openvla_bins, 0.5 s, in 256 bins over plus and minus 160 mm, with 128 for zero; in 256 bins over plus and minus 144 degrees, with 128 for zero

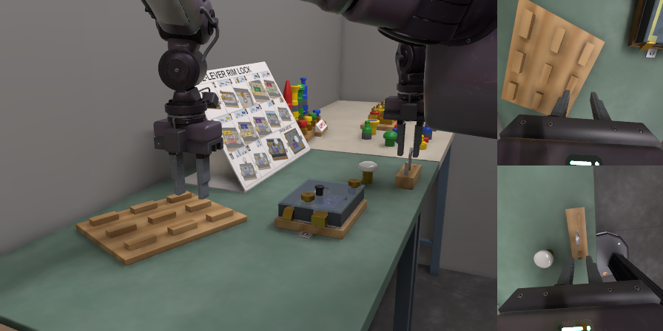R 363 -33 1061, 2 96 28, 88 11 -46, 22. L -100 42 814, 3 96 28, 88 11 -46, 39. Base. Camera 1208, -2 -96 -28

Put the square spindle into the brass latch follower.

128 150 134 128 127 128 52 128 128 128 128 128 128 90 128 128 128
